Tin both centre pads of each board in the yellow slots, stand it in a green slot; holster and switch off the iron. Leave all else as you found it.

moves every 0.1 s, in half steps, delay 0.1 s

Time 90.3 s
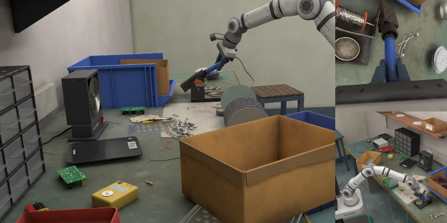C515 R556576712467583544483449584023e629508612

R548472493
R562464492
R574458491
R575458490
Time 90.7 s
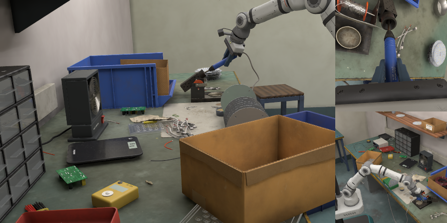C515 R568569710467583544483449584023e638500607

R571462491
R555470493
R538480496
R517490499
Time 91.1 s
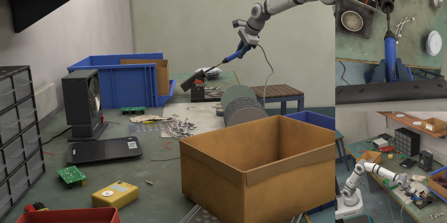C515 R581562709466583544483449584023e644496603

hold
hold
hold
hold
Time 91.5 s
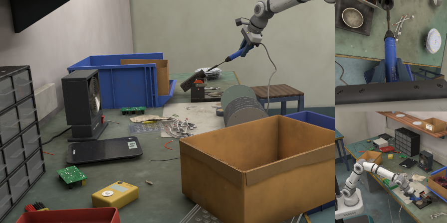C515 R583561709467583544483449584023e645495602

hold
hold
hold
hold
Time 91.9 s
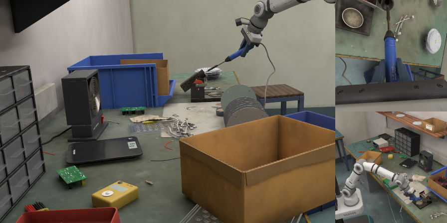C515 R583561709467583544483449584023e645495602

hold
hold
hold
R501500484
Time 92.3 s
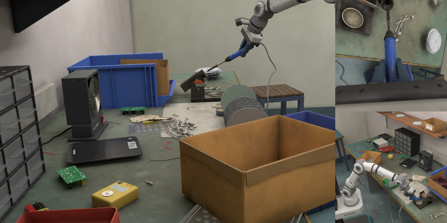C515 R583561709467583544483449584023e645495602

R497502467
R494504446
R493508435
R493508432
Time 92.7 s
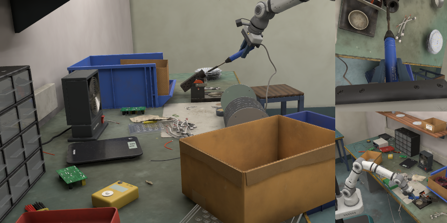C515 R582562702467583544483449584023e646492597

R494510436
R490514455497500500500
R486516475
R490518490
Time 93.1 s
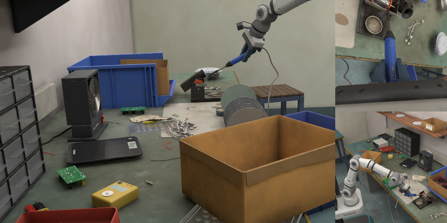C515 R581565689467583544484449584023e648489589

R498516494
R502510496
R503504498
R502502496
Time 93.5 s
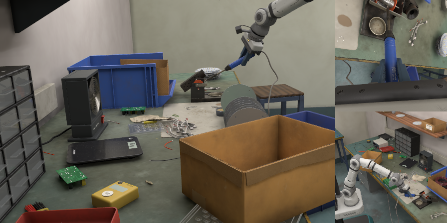C515 R579568688467584543483450585023e647489589

R502500496
R501500494
R499500496
R499500496
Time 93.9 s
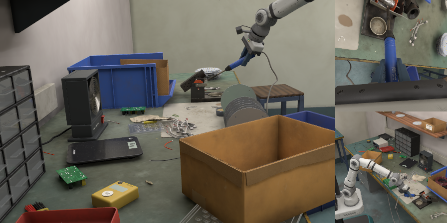C515 R580568687467584544484449585023e648488588

R499500496
R501498494
R501498494
hold
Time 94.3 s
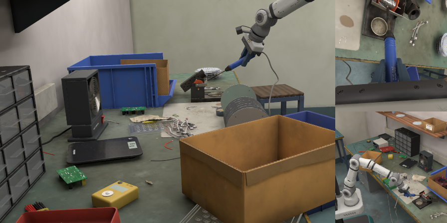C515 R579568686467584543484449585023e648488588

R499500496
R499500496
R501500494
R501500494
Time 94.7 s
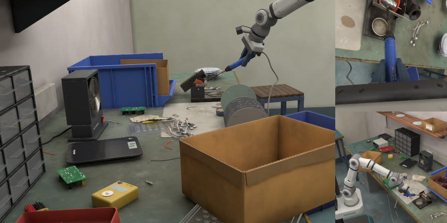C515 R579568685467584544484449585023e648488587

R501498494
R499498496
R499500496
R501500494
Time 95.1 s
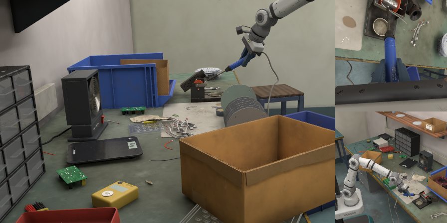C515 R579568684467584543484449585023e648488587

R501498494
hold
hold
R500500500
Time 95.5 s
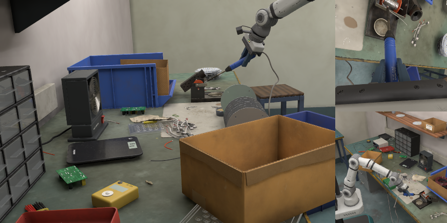C515 R579568684467584543484450585023e648488586

hold
hold
hold
hold
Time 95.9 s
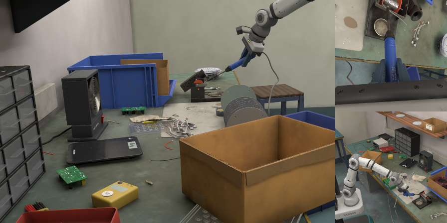C515 R579568684467584543484449585023e648488586

R500488497
R502478493
R512466483
R525462470499498498500
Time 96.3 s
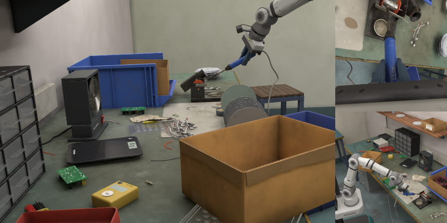C515 R580565683467584543483450585023e650486584

R539458459496492498500
R549462455491486495500
R551468455485480494500
R550472454484478492500
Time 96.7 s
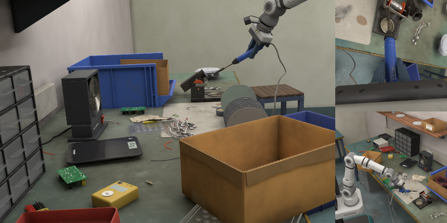C515 R587558675466586539478453585023e656484577

R547476453483476491500
R546478452483474491500
R545480453481474492500
R542482453481476492500
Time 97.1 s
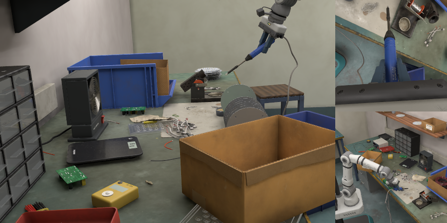C515 R597553665466591522460465585023e661482572

R538484451483476491500
R534488446483476491500
R528490441483476491500
R521496438483476491500
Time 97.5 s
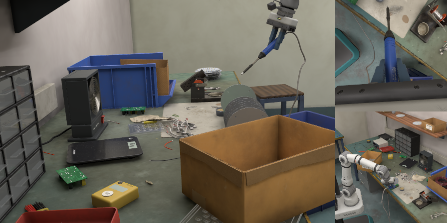C515 R606549652470595502442480579023e664482568

R510500431484478492500
R503506425485480494500
R492512418487482493500
R484516414489486493500
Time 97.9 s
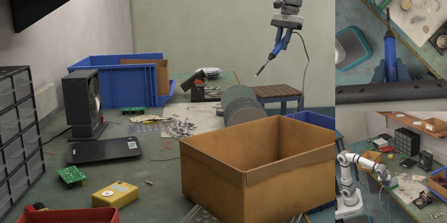C515 R608550637476596487429492570023e666481563

R477520409491488495500
R475522406493490498500
R472526405494494499500
R471528404496496498500
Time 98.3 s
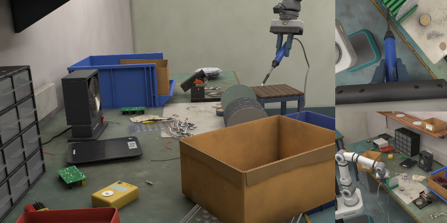C515 R604554620481596480423498564023e668481558

R473526412
R476524423497498500500
R482516443
R487510464497498500500
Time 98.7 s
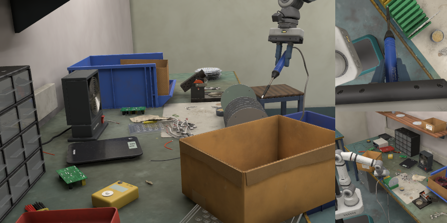C515 R597561599482596478422500562023e674481552

R494504482
hold
hold
hold
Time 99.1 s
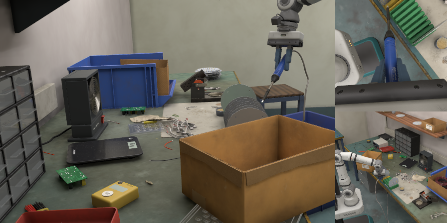C515 R596562596482596477421501562023e675481552

hold
hold
hold
hold
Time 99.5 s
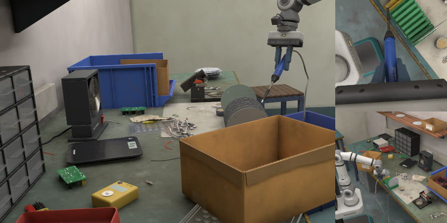C515 R596562596482596477421501562023e675481552

hold
hold
hold
hold
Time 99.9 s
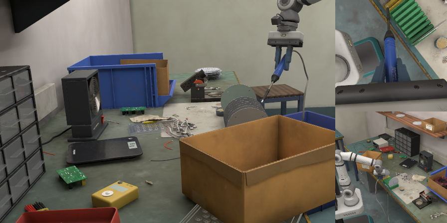C515 R596562596482596477421501562023e675481552

hold
hold
hold
hold
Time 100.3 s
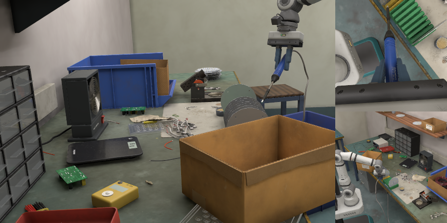C515 R596562596482596477421501562023e675481552

R486504495
R470508488
R453514478
R445516474
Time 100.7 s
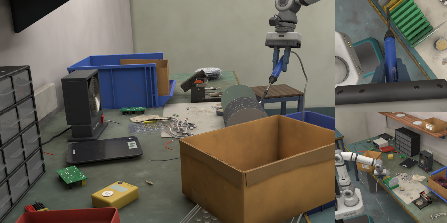C515 R593563595483596477421501562023e673481553

R448516475
R458514479
R474510482
R483510485
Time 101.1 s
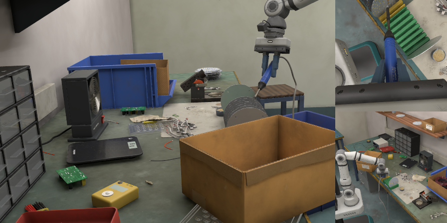C515 R582566590483596477421501562023e668481557

R492506486
R496502485
R499500488
R498500491
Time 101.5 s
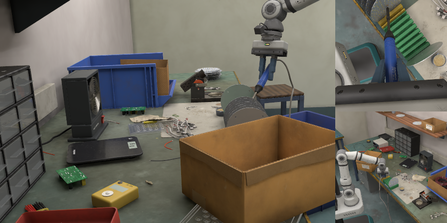C515 R580568586482596477421500562023e667481558

hold
hold
hold
R500498497
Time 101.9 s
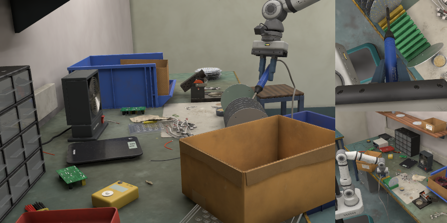C515 R580568586482596478422500562023e667481558

hold
hold
R500500497498498501500
hold
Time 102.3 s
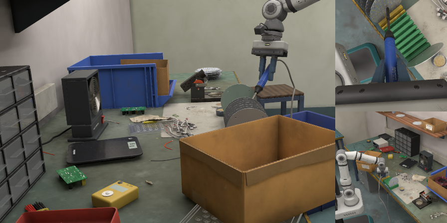C515 R580568586482596478422500562023e667481558

hold
hold
hold
hold
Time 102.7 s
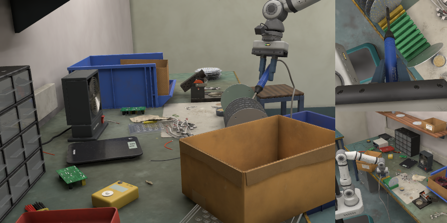C515 R580568586482596478422499562023e668481557

hold
hold
hold
R502500499
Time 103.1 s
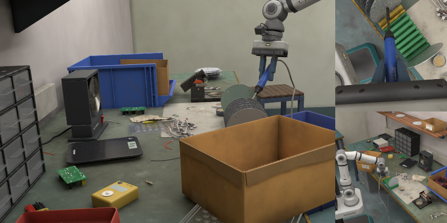C515 R580568586482596478422499562023e668481557

R502500506
R501502512
R500508510
R501514504
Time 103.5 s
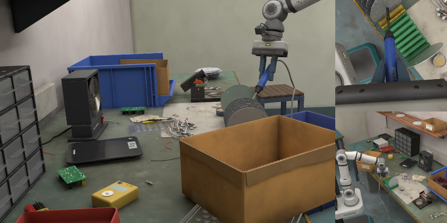C515 R580568587482596477421500562023e666481558

R502514499
R499510496
R498504491
R498502491
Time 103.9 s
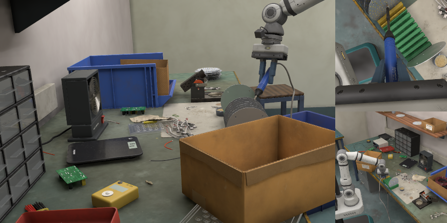C515 R580571586482596477421500562023e666481558

R501500494
hold
hold
hold
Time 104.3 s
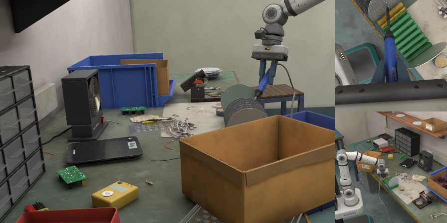C515 R580571586482596478422499562023e667481558

hold
hold
hold
hold
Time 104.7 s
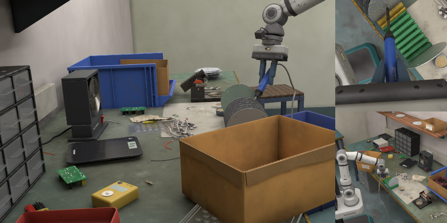C515 R580571586482596478422499562023e667481558

hold
hold
hold
hold
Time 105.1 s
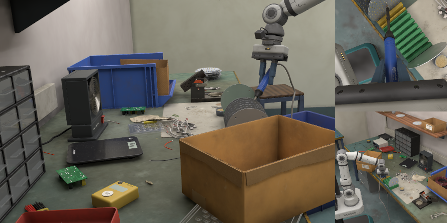C515 R580571586482596478422499562023e667481558

hold
hold
hold
R500498500
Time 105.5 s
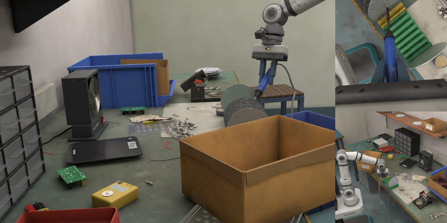C515 R580571586482596478422499562023e667481558

R502498506
R507496515
R515490519
R523484520
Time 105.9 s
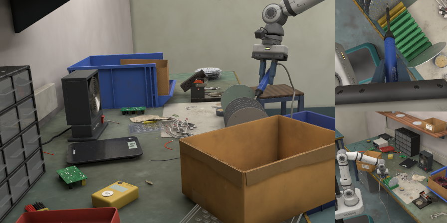C515 R581571588482596477421500562023e667481558

R536476523
R545472529
R548470529
R545470526
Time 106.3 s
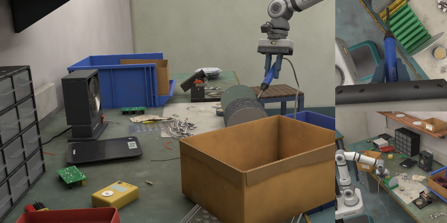C515 R587566592482596477421500562023e670481556

R536476520
R524484514
R511492507
R504498502
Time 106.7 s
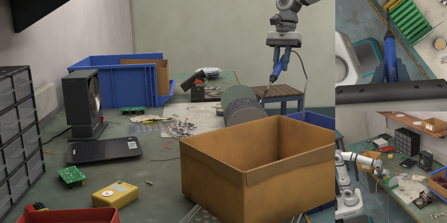C515 R595562597482596477421500562023e674481553

hold
hold
hold
R500498500
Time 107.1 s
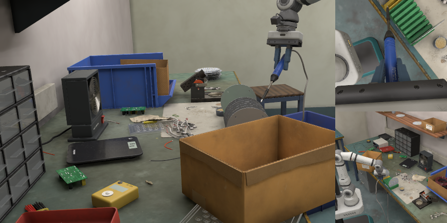C515 R596561597482596477421500562023e674481552

hold
hold
hold
hold
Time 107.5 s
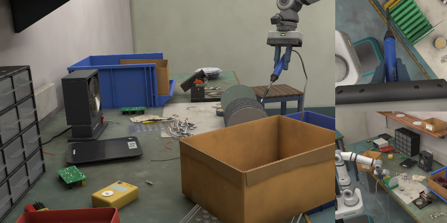C515 R596561597482596477421500562023e674481552

hold
hold
hold
hold
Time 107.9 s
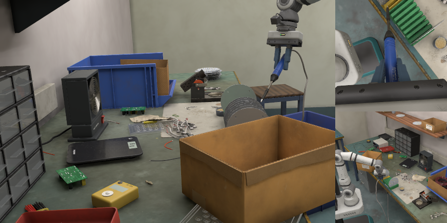C515 R596561597482596477421500562023e674481552

hold
hold
hold
R505494514
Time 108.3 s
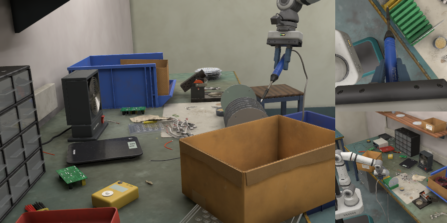C515 R596561597482596477421500562023e674481552

R510490530500502500500
R516484551
R521478567503502500500
R528474582503504500500
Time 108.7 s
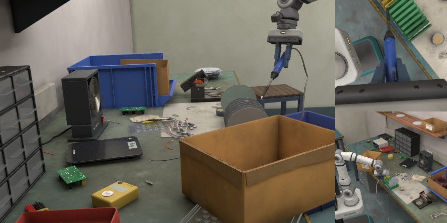C515 R598559603481596477422500562023e673481553

R531472590503504500500
R529472594506506501500
R527474593507508502500
R526478589508510504500
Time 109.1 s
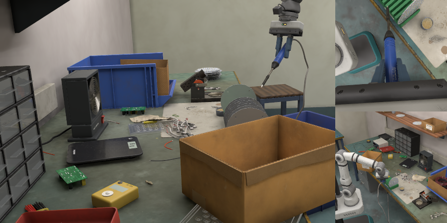C515 R604554622480596480424497565023e668481559

R522482587510512503500
R516484583511514504500
R510488581512516506500
R503492579512518506500
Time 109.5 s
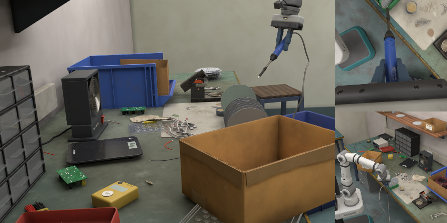C515 R608549640475596488430491571023e665481566

R496496576512518506500
R492500575512516506500
R488502573512516506500
R485504572514518505500
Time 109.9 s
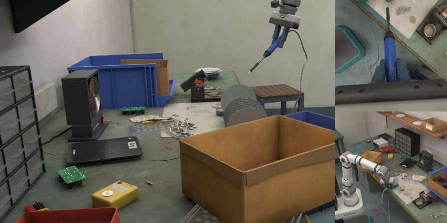C515 R608548657470595499440482578023e662482573

R484504571514518505500
R483506569512518506500
R480508569513518507500
R478508570513518507500
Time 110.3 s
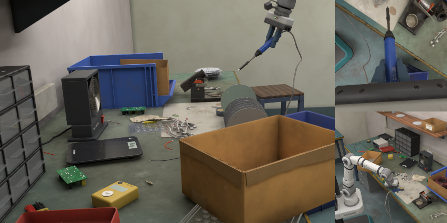C515 R604550674467593514453471584023e658485582

R479508567512516506500
R477510568512516506500
R476510567513518507500
R473510566515518506500
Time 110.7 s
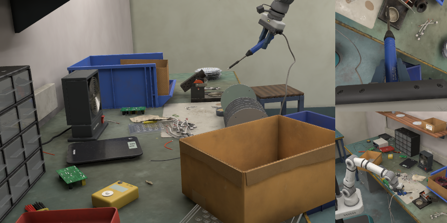C515 R600552687465591525464463586023e656487588

R473512566514518505500
R471516563512516506500
R467518556509514505500
R465520540508510504500
